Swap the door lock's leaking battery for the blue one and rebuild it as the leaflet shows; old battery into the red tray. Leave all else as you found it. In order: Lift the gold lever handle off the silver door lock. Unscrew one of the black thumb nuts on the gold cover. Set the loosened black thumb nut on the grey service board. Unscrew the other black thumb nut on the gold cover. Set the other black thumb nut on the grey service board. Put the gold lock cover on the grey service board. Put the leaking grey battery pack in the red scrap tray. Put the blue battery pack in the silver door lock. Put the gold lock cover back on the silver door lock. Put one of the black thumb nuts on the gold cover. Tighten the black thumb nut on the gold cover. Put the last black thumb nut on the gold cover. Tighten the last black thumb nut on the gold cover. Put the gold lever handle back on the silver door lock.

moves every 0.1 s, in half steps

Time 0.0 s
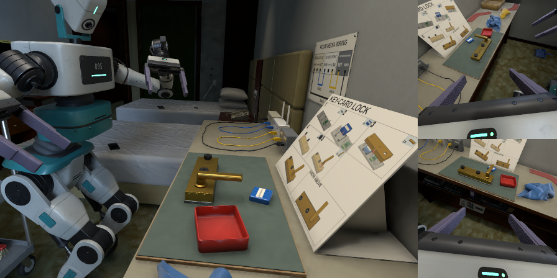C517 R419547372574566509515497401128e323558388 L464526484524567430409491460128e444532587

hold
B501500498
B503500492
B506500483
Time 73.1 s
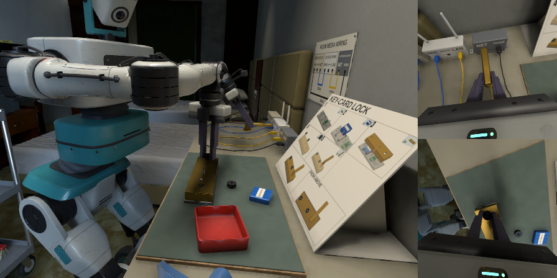C517 R503571432500600500589500455026e476507362 L550559499557582494490500401022e473507567

R500500500500394500500
R500500500500394500500
R500500500500394500500
R500500500500394500500
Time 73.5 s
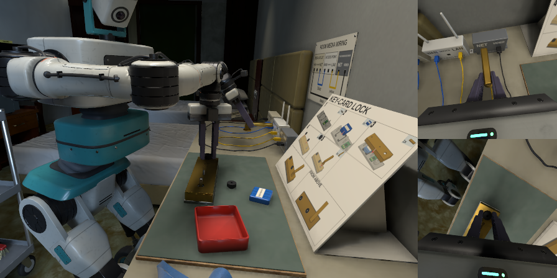C517 R503571432500600500594500534026e476506362 L550559499557582494490500401022e473507567

R500500500500392500500
R499500501499392501500
R499500501499394501500
R499500501499394501500
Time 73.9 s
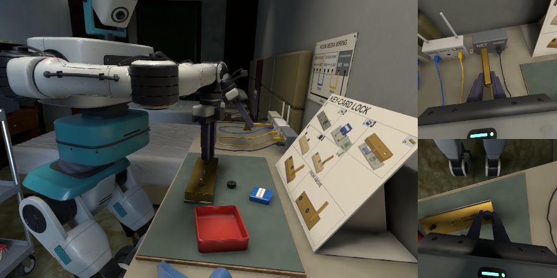C517 R503571433500600500539500592026e476506362 L550559499557582494490500401022e473507567

R500500500499392501500
R500500500499392501500
R500500500499394501500
R500500500499394501500
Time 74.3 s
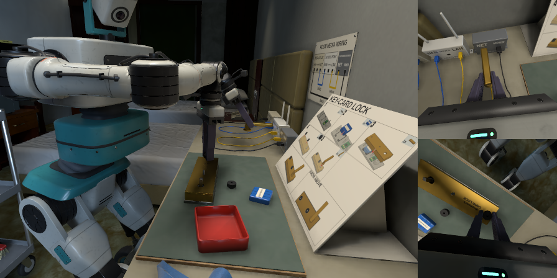C517 R503571433500600500459500591026e476506362 L550559499557582494490500401022e473507567

R500500500500394500500
R500500500500400500510
R500500500500438500507
hold
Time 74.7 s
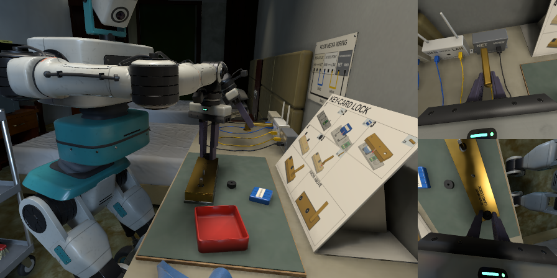C517 R503570433500600500416500554026e476506362 L550559499557582494490500401022e473507567

R500500500500498500500
hold
hold
R500500500500508500500e501508501
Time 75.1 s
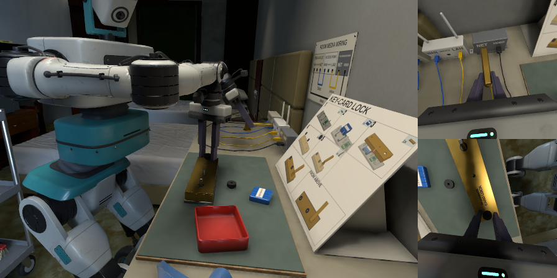C517 R503570433500600500416500554033e476506362 L550559499557582494490500401022e473507567

R500500500500546500500
R499500499500586500500
R499498499500602500500
R500500500499606501500
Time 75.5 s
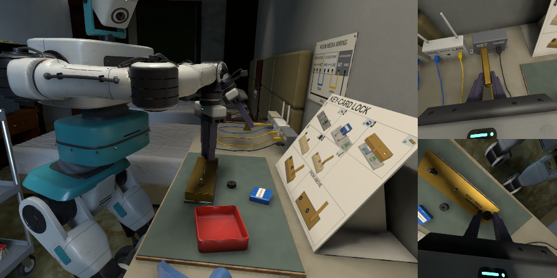C517 R503570433500600500465500594033e476507362 L550559499557582494490500401022e473508567

R500500500499608501500
R500500500500606500500
R500500500500606500500
R500500500500608500500
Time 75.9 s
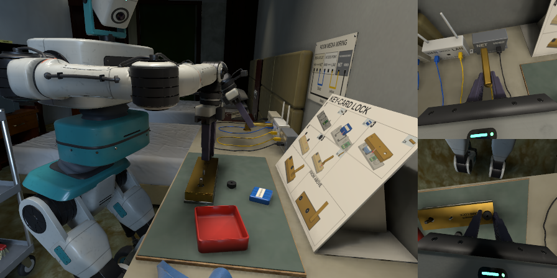C517 R503570433499600500545500589033e476507363 L550559499557582494490500401022e473508567

R500500500500606500500
R500500500500606500500
R500500500500608500500
R500500500499606499500
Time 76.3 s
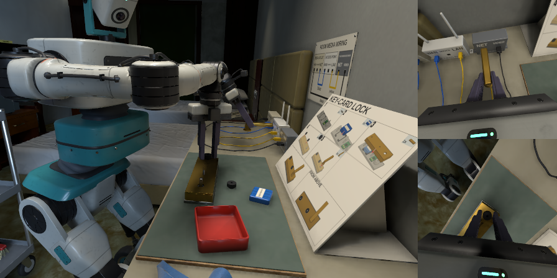C517 R503570433499600500596501528033e476506363 L550559499557582494490500401022e473508567

R500500500499606499500
R500500500500606500500e501506499
R500500500500606500500
R500500500500608500500
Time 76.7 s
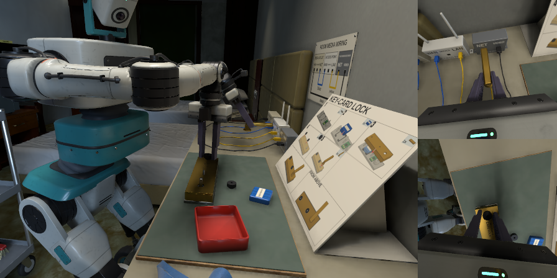C517 R503570433500600500586500449033e476507363 L550559499557582494490500401022e473508567

R500500500500608500500
R499500499500606500500
R499500499499606499500
R500500500499606499500
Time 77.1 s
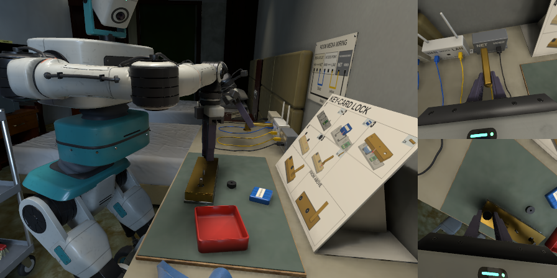C517 R503570432500600500521500402033e476507363 L550559499557582494490500401022e473508567

R501500501500606500500
R500500500500606500500
R500500500500606500500e501504499
R500500500500608500500
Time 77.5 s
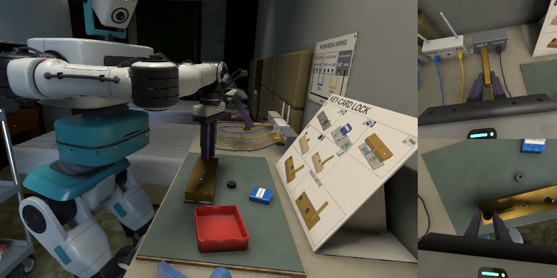C517 R503570433500600500443500418033e476507363 L550559499557582494490500401022e473508567

R500500500500608500500
R500500500500606500487
R500500500500606500500
R500500500499600501500
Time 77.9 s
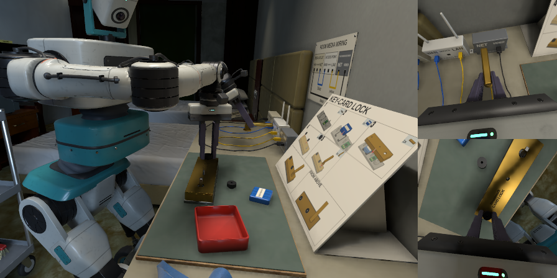C517 R503570433500600500401500485026e476507362 L550559499557582494490500401022e473508567

R500500500500562500500
hold
R500500500500502500493
R500500500499500501490
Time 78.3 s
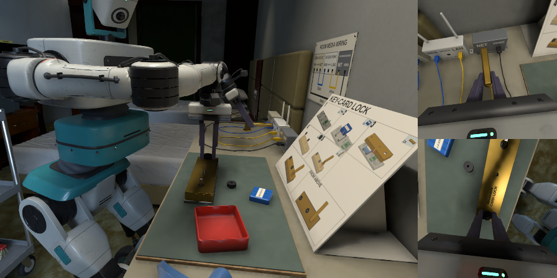C517 R503570433500600500400500503026e476507362 L550559499557582494490500401022e473508567

hold
hold
hold
R500500500500454500500
R500500500500408500500
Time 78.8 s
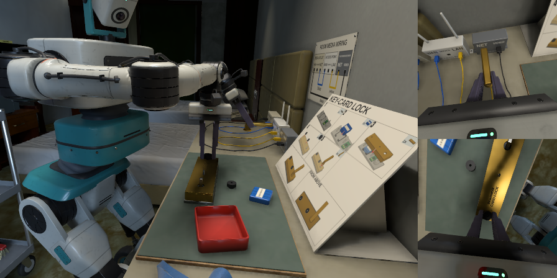C517 R503570433500600500401500488025e476507363 L550559499557582494490500401022e473508567

R500500500500394500500
R500500500500394500500
R500500500500394500500
R500500500500394500500
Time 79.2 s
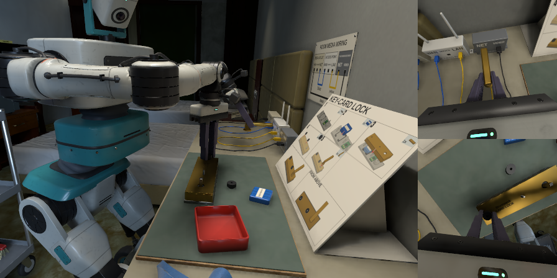C517 R503570433500600500440500420025e476507363 L550559499557582494490500401022e473508567

R500500500500392500500
R500500500500392500500
R500500500500394500500
R500500500501394501500
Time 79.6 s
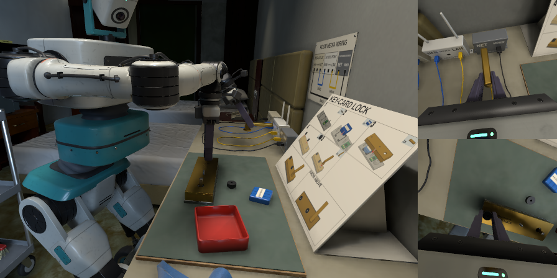C517 R503570433500600500518500402025e476506363 L550559499557582494490500401022e473508567

R500500500501394501500
R500500500500394500500
R500500500500392500500
R500500500500392500500
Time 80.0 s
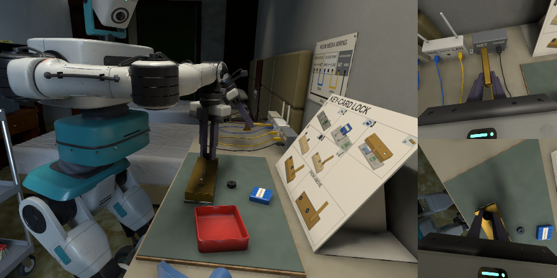C517 R503570433500600500584500446025e476506363 L550559499557582494490500401022e473508567

R500500500500394500500
R500500500500394500500
R500500500501392501500
R500500500501392501500
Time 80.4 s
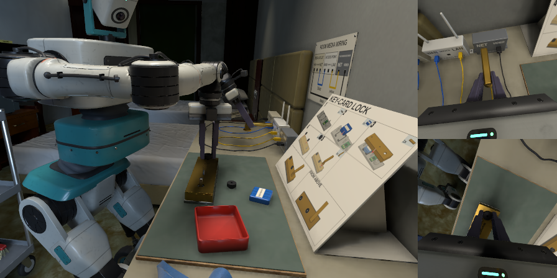C517 R503570433500600500597500525025e476506362 L550559499557582494490500401022e473508567

R500500500500394500500
R500500500500394500500
R500500500500394500500
R500500500500394500500
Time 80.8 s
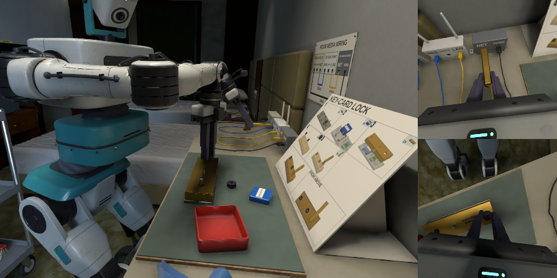C517 R503570433500600500548500588025e476506362 L550559499557582494490500401022e473508567

R500500500500392500500
R500500500500392500500
R500500500500394500500
R500500500500394500500
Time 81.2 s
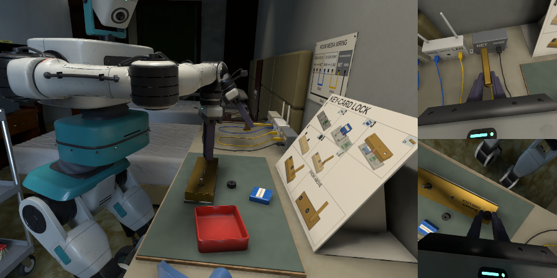C517 R503570433500600500469500595025e476506362 L550559499557582494490500401022e473508567

R500500500500394500500
R500500500500400500510
R500500500500438500508
hold
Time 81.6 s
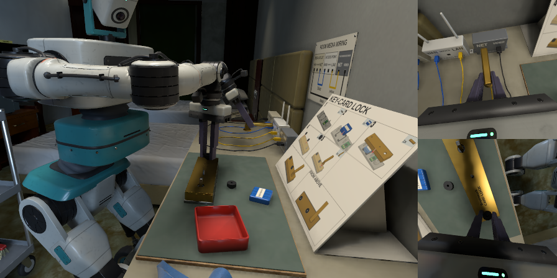C517 R503570433500600500416500555031e476506362 L550559499557582494490500401022e473508567

R500500500500498500500
R500500500500508500500
R500500500500546500500
R500500500500586500500
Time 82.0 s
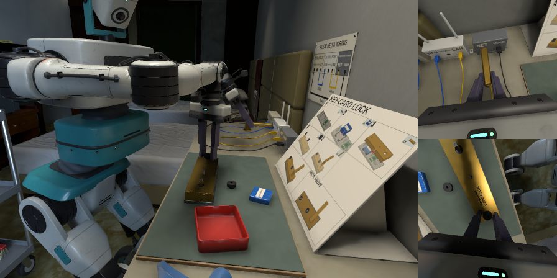C517 R503570433500600500425500566033e476506362 L550559499557582494490500401022e473508567

R500500500500602500500
R500500500500606500500e501506501
R500500500500608500500
R499500501500606500500
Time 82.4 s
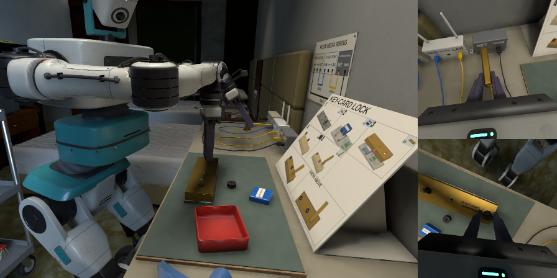C517 R503570433500600500496500600033e476507362 L550559499557582494490500401022e473508567

R499500499500606500500
R499500499500606500500
R500500500500606500500
R500500500500608500500
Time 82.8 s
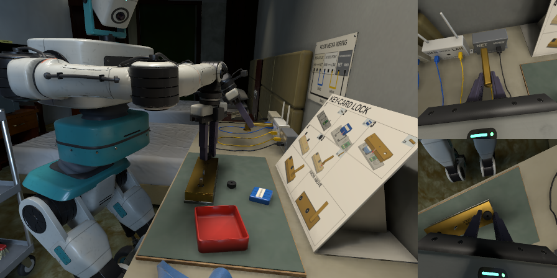C517 R503570433500600500570500572033e476507363 L550559499557582494490500401022e473508567

R500500500500608500500
R500500500500606500500
R500500500500606500500
R500500500500606500500
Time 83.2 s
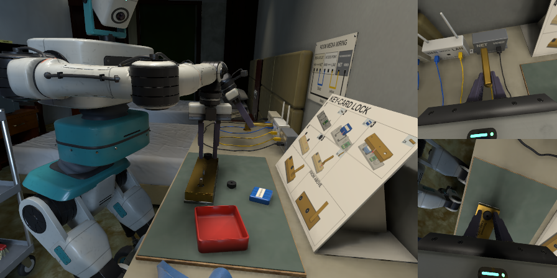C517 R503570433500600500600500498033e476506363 L550559499557582494490500401022e473508567

R500500500500606500500
R500500500500606500500
R500500500500608500500e501504499
R500500500500608500500
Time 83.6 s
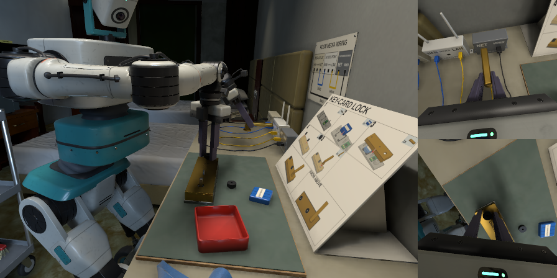C517 R503570433499600500566500425033e476507363 L550559499557582494490500401022e473508567

R500500500499606499500
R500500500499606499500
R500500500500606500500
R500500500500606500500
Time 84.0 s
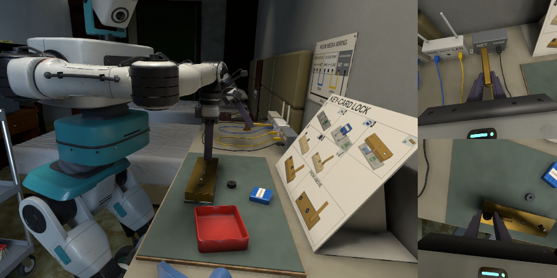C517 R503570433500600500491500400033e476507363 L550559499557582494490500401022e473507567

R500500500500608500500
R500500500500608500500
R500500500500606500500e499508499
R500500500500606500486
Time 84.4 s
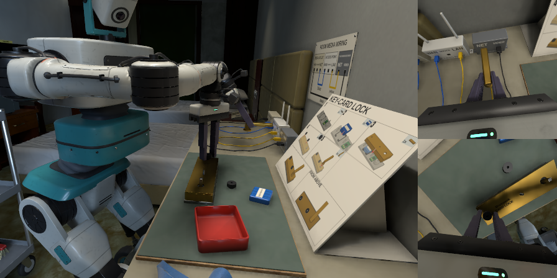C517 R503570433500600500421500439033e476507362 L550559499557582494490500401022e473508567

R499500499500606500500
R500498500497598500500
R500498500499562501500
hold
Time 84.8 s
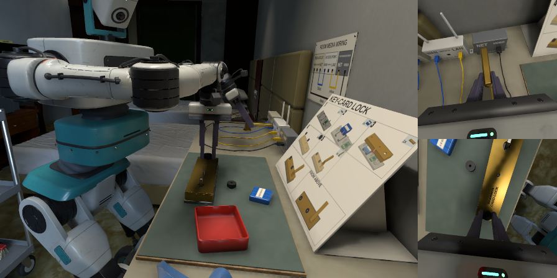C517 R503570433499600500400499501025e476507363 L550559499557582494490500401022e473508567

hold
R500498500500500500490
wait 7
R500496500500454500500
R500496500500410500500
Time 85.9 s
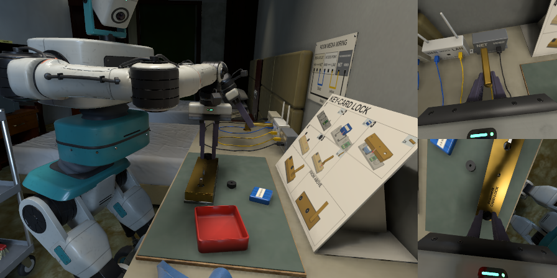C517 R503570433500600500401500489025e476507363 L550559499557582494490500401022e473508567

R500496500500396500500
R500496500500394500500
R500496500500394500500
R499496501500394500500
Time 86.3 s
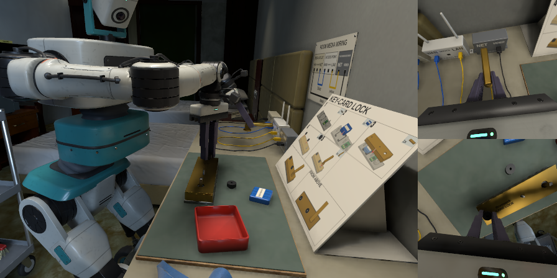C517 R503570433500600499439499420025e476507363 L550559499557582494490500401022e473508567

R499496501501394501500
R500496500501394501500
R500496500500394500500
R499496499500394500500
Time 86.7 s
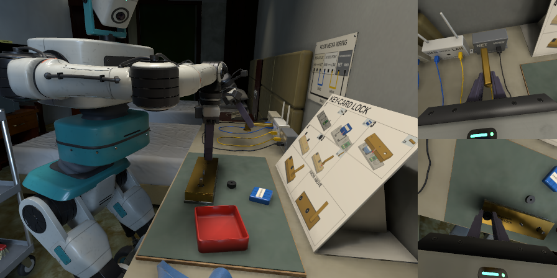C517 R503570433500600500516500401025e476507363 L550559499557582494490500401022e473508567

R499496499500394500500
R500496500500396500500
R500496500500396500500
R500496500500394500500
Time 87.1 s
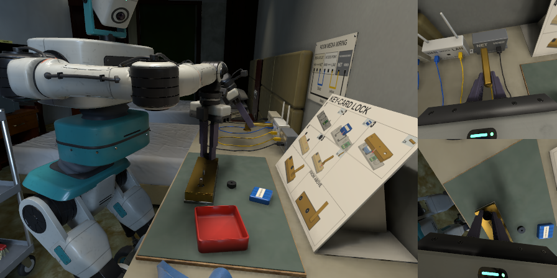C517 R503570433500600500582500443025e476507363 L550559499557582494490500401022e473508567

R499496499500394500500
R499496499500394500500
R500496500500394500500
R500496500499394501500
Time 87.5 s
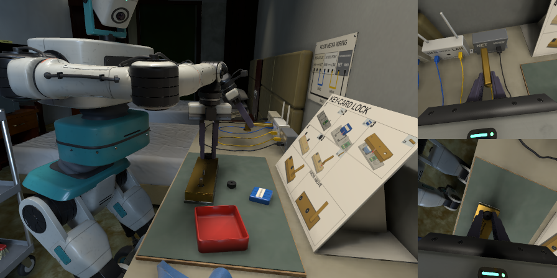C517 R503570433500600500598500521025e476507362 L550559499557582494490500401022e473508567

R500496500499394501500
R499496499501394501500
R499496499501394501500
R500498500499394501500
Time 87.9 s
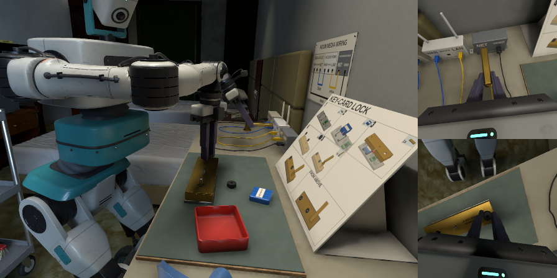C517 R503570433500600500552500586025e476507362 L550559499557582494490500401022e473508567

R500498500499394501500
R500496500500394500500
R500496500500396500500
R500494500500396500500
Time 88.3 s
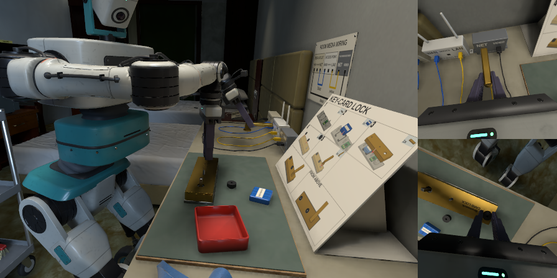C517 R503570433500600500474500596025e476507362 L550559499557582494490500401022e473508567

R500492500500394500500
R500492500500400500500
R500492500500438500500
R499494501
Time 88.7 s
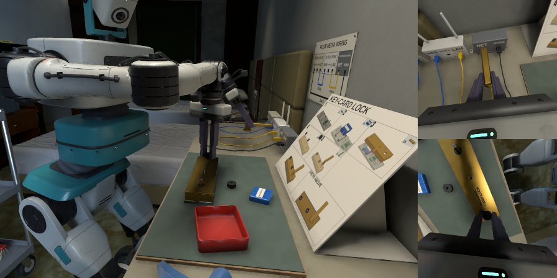C517 R503570432499600500420499559025e476506362 L550559499557582494490500401022e473508567

hold
hold
hold
hold
R500502500
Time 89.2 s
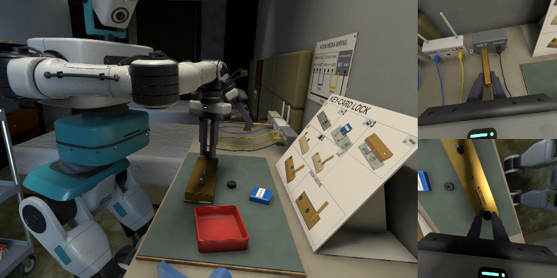C517 R503569433500600500419500559025e476506363 L550559499557582494490500401022e473508567

R500504500
hold
hold
hold
R499486499500508500500
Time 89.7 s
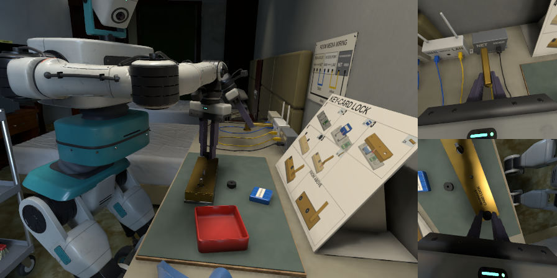C517 R503569433500600500419500559025e476506363 L550559499557582494490500401022e473508567

R501474499500518500500
R515476492500528500500
R529484487500534500500
R539492481500536500500
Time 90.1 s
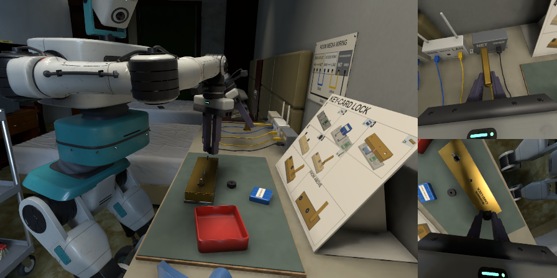C517 R506565431499600500432500574025e476504362 L550559499557582494490500401022e473508567

R547500477499536499500
R548504476499538499500
R547506477500538500500
R544510480500536500500
